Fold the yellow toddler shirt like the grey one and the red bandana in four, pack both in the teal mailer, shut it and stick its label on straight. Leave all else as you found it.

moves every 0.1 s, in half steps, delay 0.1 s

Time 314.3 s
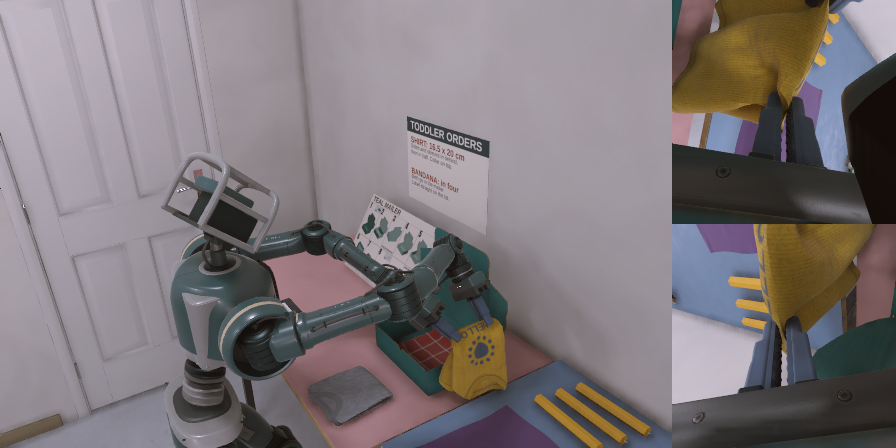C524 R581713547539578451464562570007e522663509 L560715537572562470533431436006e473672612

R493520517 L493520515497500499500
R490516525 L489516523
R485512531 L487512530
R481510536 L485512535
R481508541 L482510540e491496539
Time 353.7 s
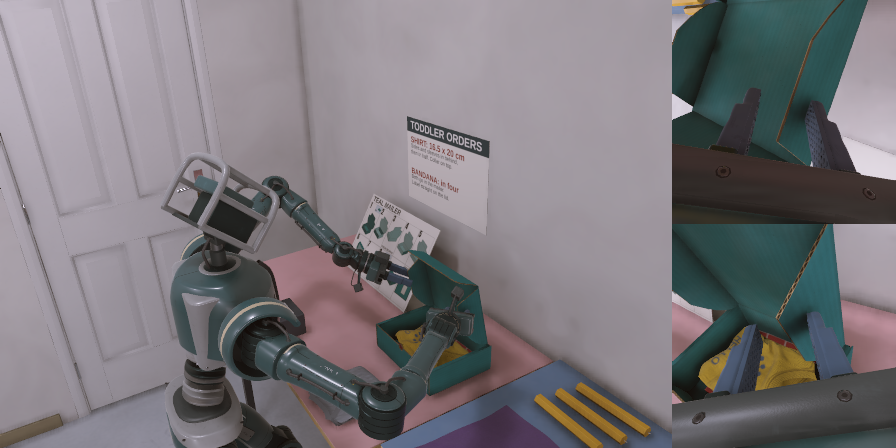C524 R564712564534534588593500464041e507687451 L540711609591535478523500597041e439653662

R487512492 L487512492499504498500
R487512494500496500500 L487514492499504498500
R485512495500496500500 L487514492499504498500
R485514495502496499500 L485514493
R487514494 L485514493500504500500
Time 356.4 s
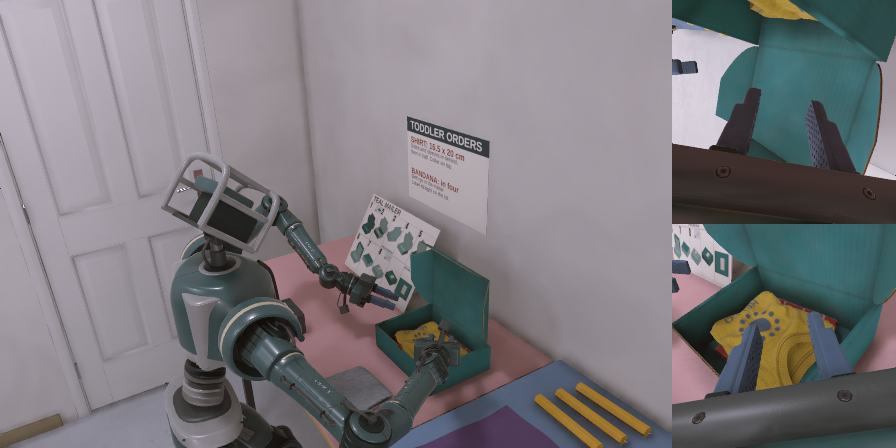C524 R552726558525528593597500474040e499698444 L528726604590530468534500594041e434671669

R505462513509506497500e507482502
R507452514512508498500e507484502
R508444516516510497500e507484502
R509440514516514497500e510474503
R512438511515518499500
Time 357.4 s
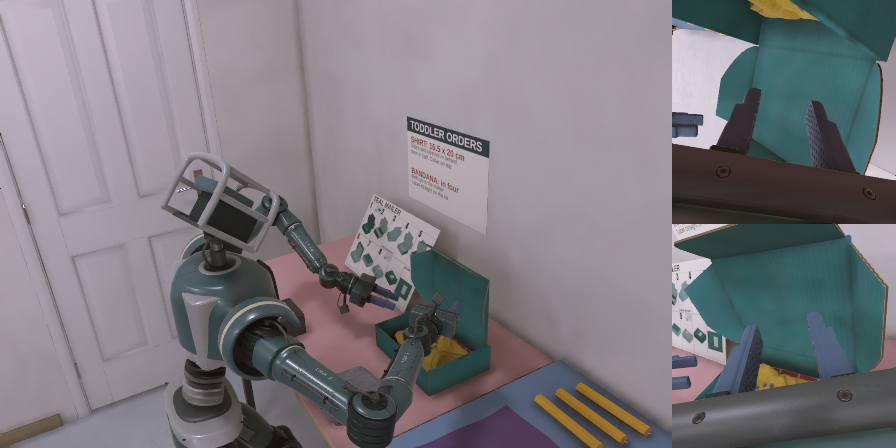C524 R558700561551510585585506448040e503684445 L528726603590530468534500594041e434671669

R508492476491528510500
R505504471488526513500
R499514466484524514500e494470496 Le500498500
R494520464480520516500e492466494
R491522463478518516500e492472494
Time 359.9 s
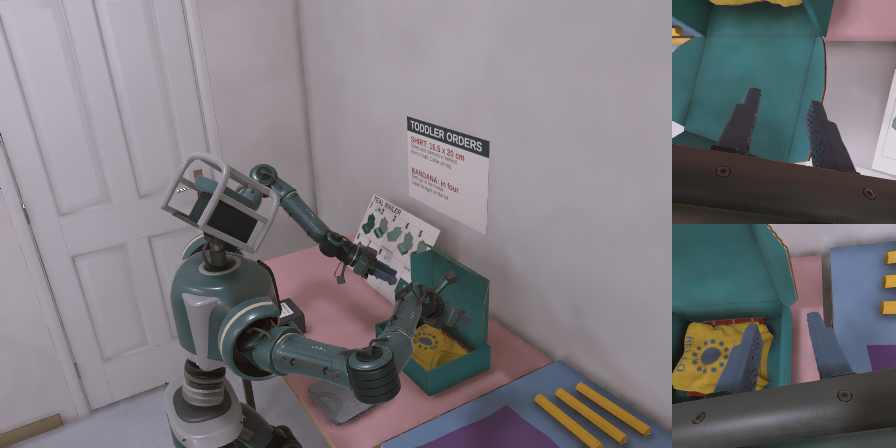C524 R564705548561562549563500422040e505665449 L529712617583555492508502600041e432643661

R523498511494496508500 L516480520501480521500e513446447
R526500512494496508500 L517484517501482521500e517454445
R526498512494496506500 L519488517502482518500e519466451
R524500513494496506500 L519490512501486515500e520484465
R524500515494496506500 L521494512498490513500e517498483
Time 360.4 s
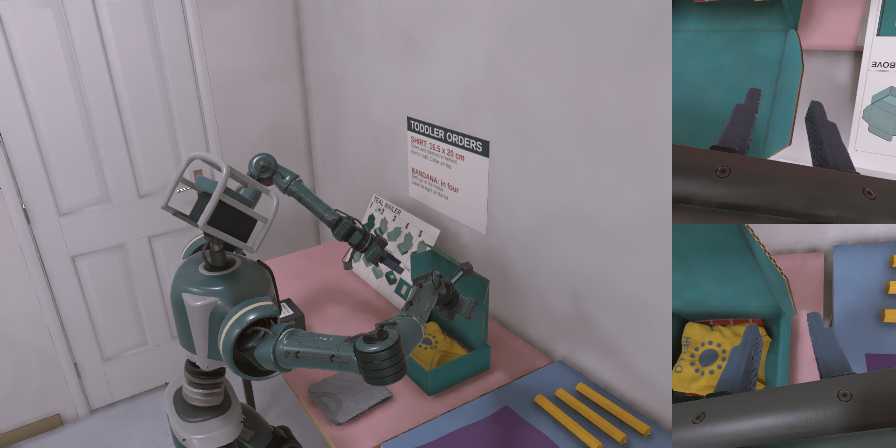C524 R571704551554569547566500425040e509660456 L534707622572569507491500600041e435630647

R523500517494498506500 L522494509497492510500e516512498
R521502518494498506500 L524496508499494509500e517524511
R519502519496498506500 L526496508499494509500e518530515
R519502519496498506500 L526496508498494507500e519532512
R519504519496498506500 L526498508500494506500e522530507
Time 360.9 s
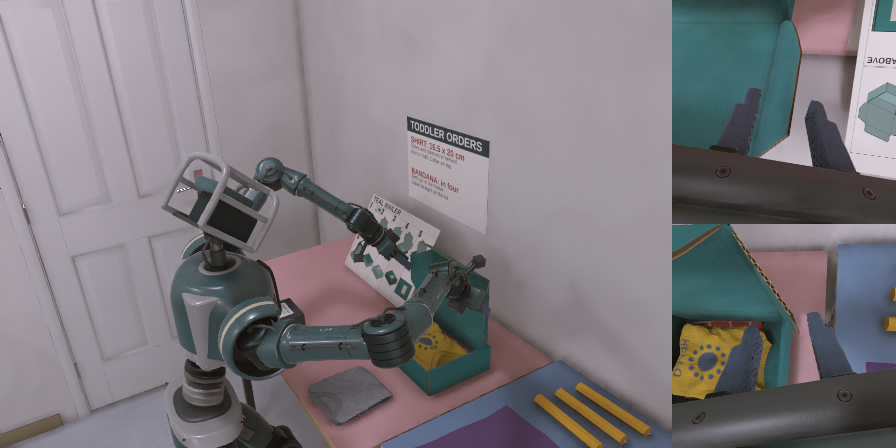C524 R577705556549575545568500426040e513658465 L540706625565575510484500599041e440633647

R517504517495500504500 L526498508500494506500e522524501
R516504516495500504500 L525498504499496504500e522520496
R514504514497498503500 L522500501499496504500e520520497
R510500509 L515500499e514512497
R503500503 Le504504499
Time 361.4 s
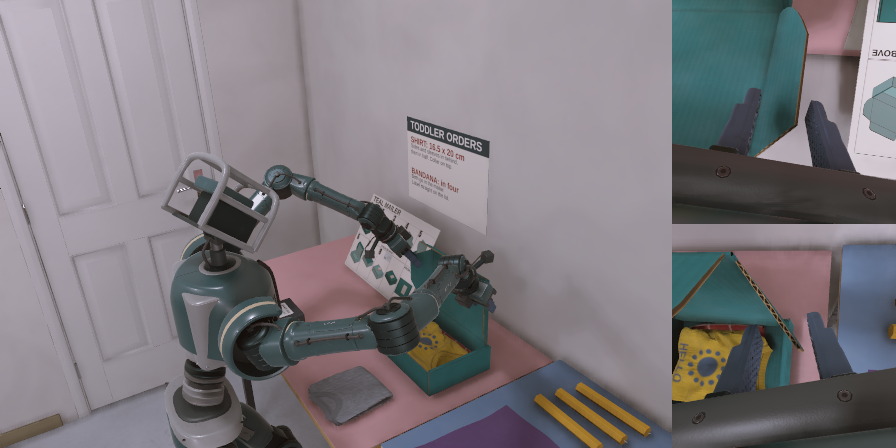C524 R581706560545579543569500427040e517657473 L547705626560579513480500598041e446640647

R500500500500500500500
hold
R500500500500500500497 L501500502498500501497
R496500501498502501500 L499500498499498503500
R494500502498504501496 L499500496
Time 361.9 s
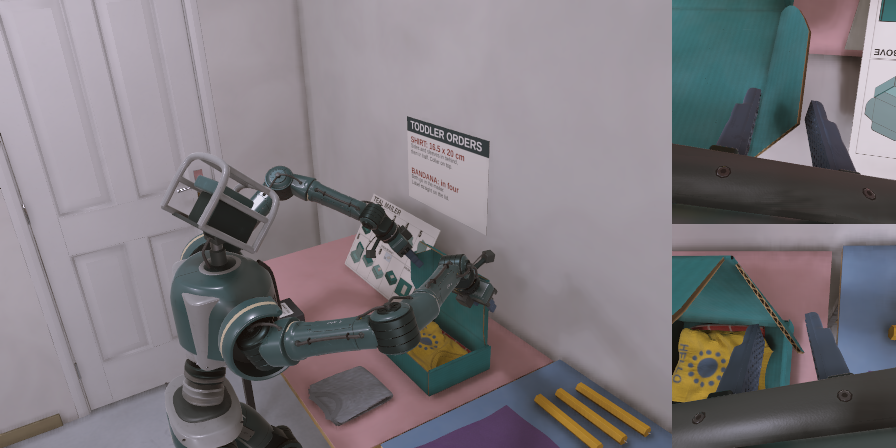C524 R581706560545579542568500427037e517657473 L547705626560579513479500598041e447641647

R494500502499504503500 L500500494501496502500
R494500502499506503496 L500500494499494503500
R493500505499506503500 L499500492499494503492
R489502506496506501500 L497500491499494503490
R489502504498510501500 L496500489499490503500
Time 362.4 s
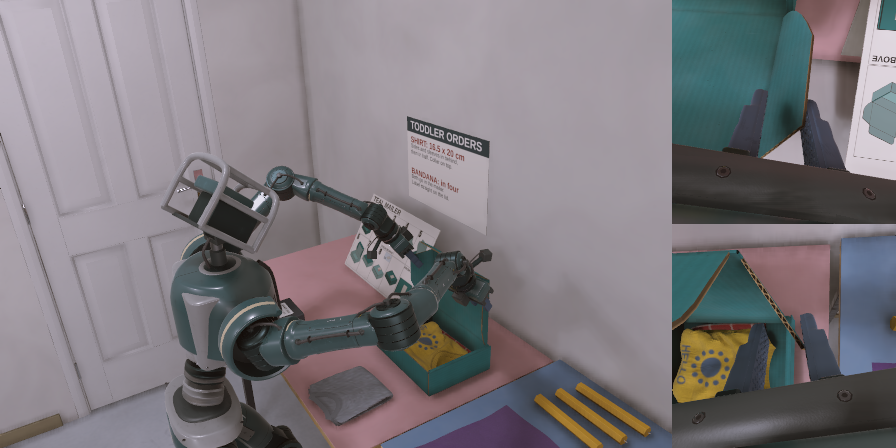C524 R579706561546581538564500424030e517655475 L547705624557581515474500597028e448640645

R489500504499512503495 L498500488501488502497
R487502507499512503500 L497502486501488502500
R487502507498512501500e498484513 L497502486499488503500
R487502505499512503500 L497502486499488503500
R487500507499512503496 L497502486499486503496
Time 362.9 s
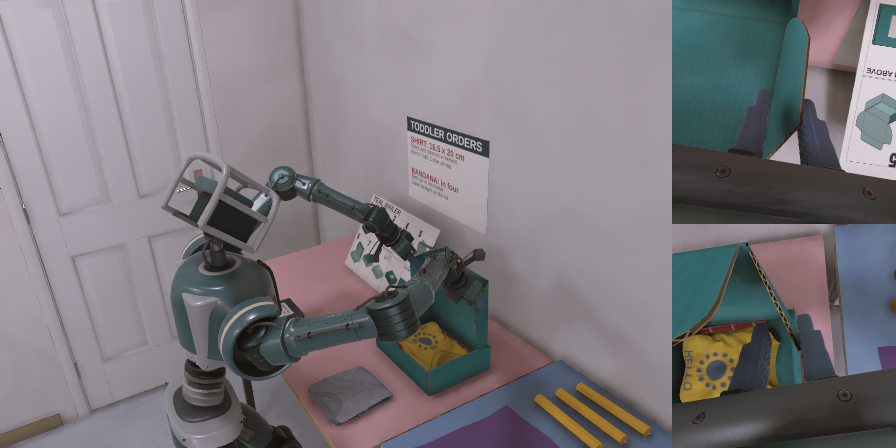C524 R576706562548582531555500417025e517652478 L546706620554582521463500593025e451639640

R487502507501514502500 L497502486501486502500
R489502506501512502500 L498502488500488500500
R491502503499512503500 L499502490498490501500
R491502505500512500496 L499502492498490501496
R491502505500510500500 L499502492498490501500
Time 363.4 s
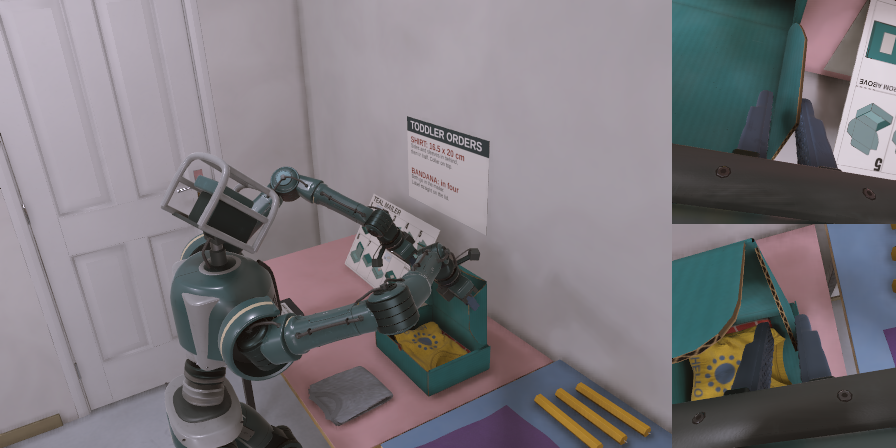C524 R574707564550583526546500411017e517651480 L545706617550582526454500589017e453638636

R492502503501510502500 L499502492499490503500
R495502504501508502500 L500502494498490501500
R495502504501508502500 L500500494500492500500
hold
R500500500500502500497 L501500497500498500497
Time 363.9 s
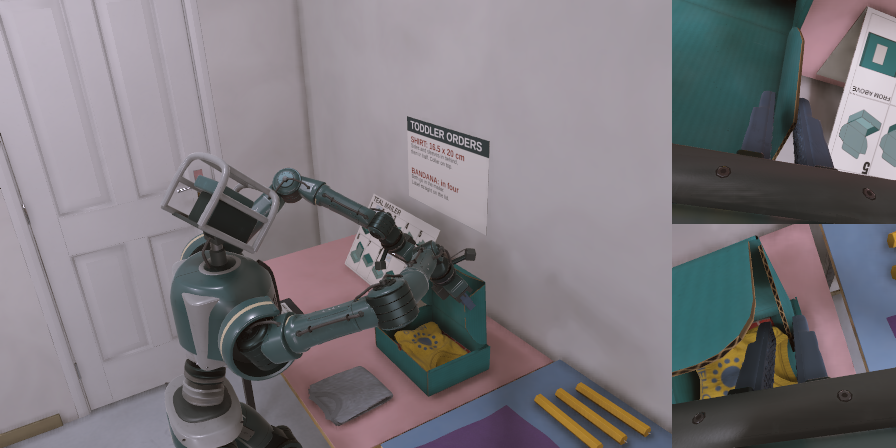C524 R572707565551583522538501407017e517649483 L545707616547583530446500584017e455638633

R500500500
R500500500500500500486 L500500500500500500486
hold
hold
hold
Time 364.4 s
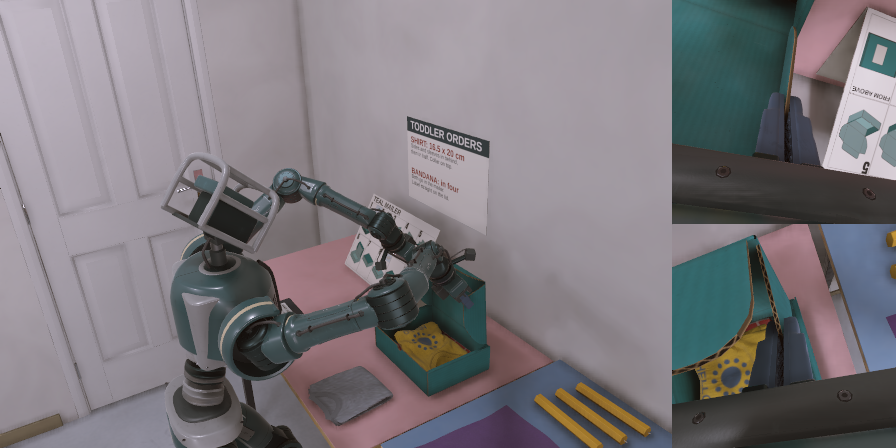C524 R572707564552583522538500407002e517649483 L545706615547583530446500584002e455638633

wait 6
R496502499501500497505 L495504498501500496505e498502507
R490506497504500492500 L490506495502500493500e495500510
R487506494506500492500 L489506493504500492500e494500508
R487508494506500492500 L489506493505498490500e496500506
R487508494505500490500 L487508492505498490500
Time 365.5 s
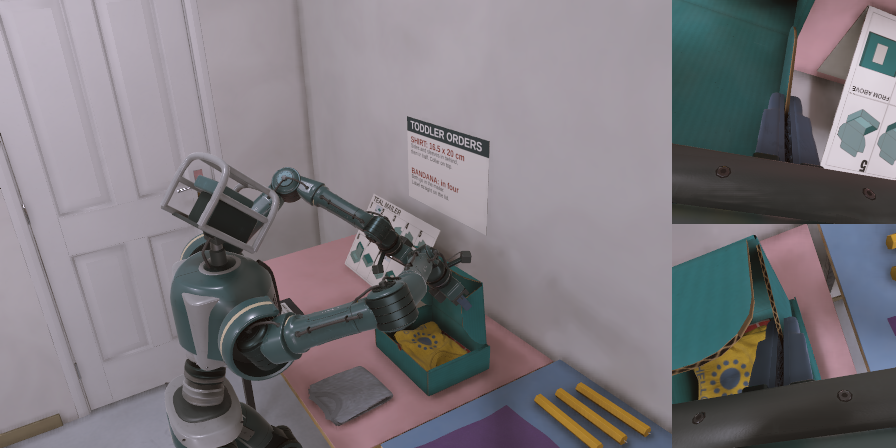C524 R570708564555580524538501408003e516650481 L544707615551580531447501585003e454638634

R487508492505500490500e495498485 L487508492505500490500
R487510492505500490500 L487510492505500490500
R487510492507500489500 L485510493507500489500e499498503
R487512492506500487500 L485512493506500487500e500504506
R485512493506500487500 L485512493506500487500e501506504
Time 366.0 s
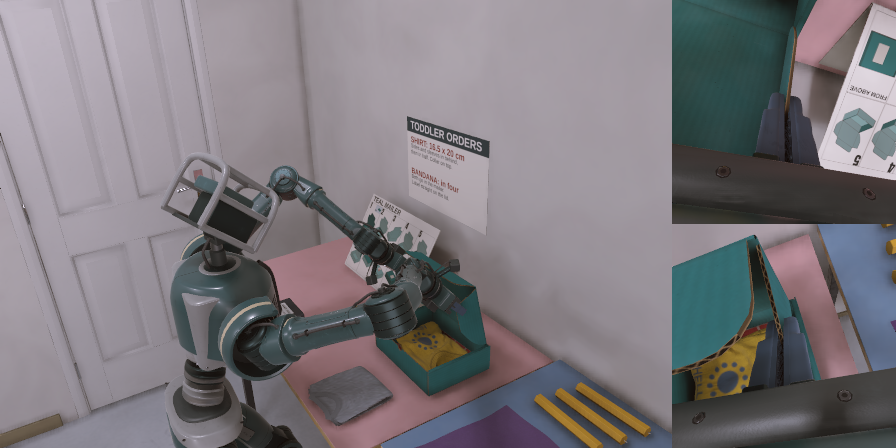C524 R566710562564571529539502408003e515651475 L539710613560571536446502584003e453637634

R485514493506500487500 L485512493506498487500e504504499
R487514492506500487500 L487512492506498487500
R487514492506502487500 L487514492506500487500
R487516492507502489500e504528486 L487514492506500487500
R487516492507500489500e504536482 L487514492506500487500
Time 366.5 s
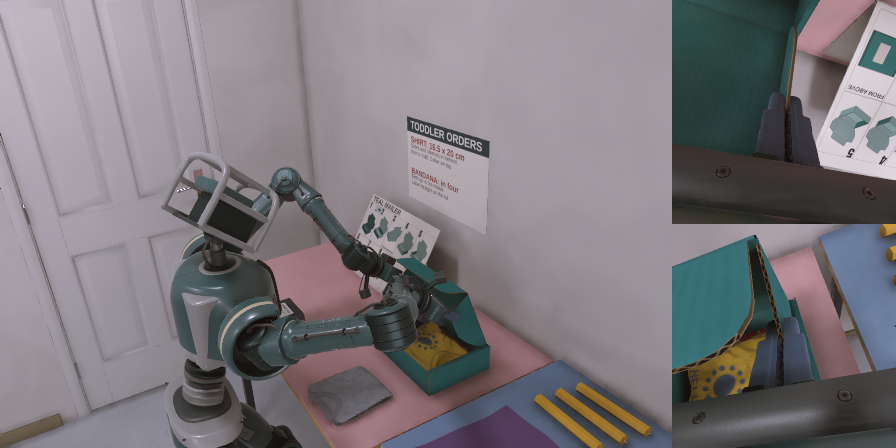C524 R562714560573560533539503408003e515657470 L536713610568560541447503584003e454638633

R487516494504500488500e505532483 L487514492507500489500
R489516493504500488500 L487514494507500489500
R489516493507500489500 L487516494506500487500
R489516493505502490500 L489514493507500489500
R492514494505502490500 L490514495505500490500e514520497
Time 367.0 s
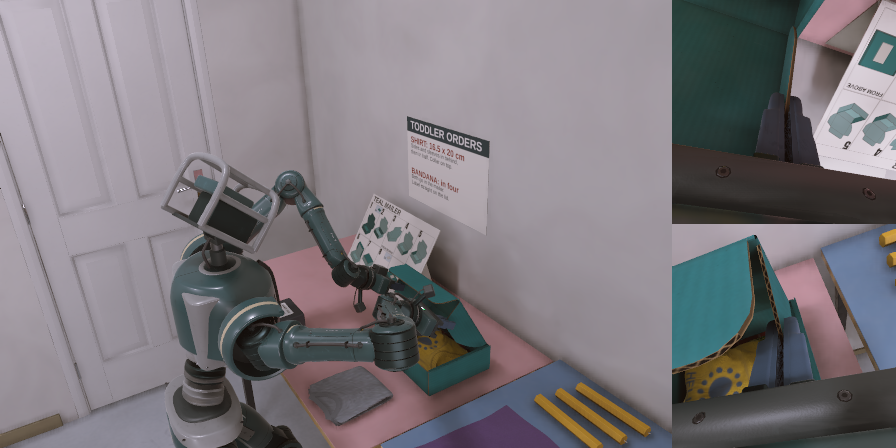C524 R559717558579549537540505408003e516663467 L532717609575550544447504585003e457640630

R492514496505500490500 L490514495505500490500e514526504
R492514496503500490500 L492514494505498490500e515528505
R492512496504502492500 L492512494503500490500e512528504
R494510496504502494500 L492510496504500492500e510522505
R497506497501500496500 L495506498e506514504
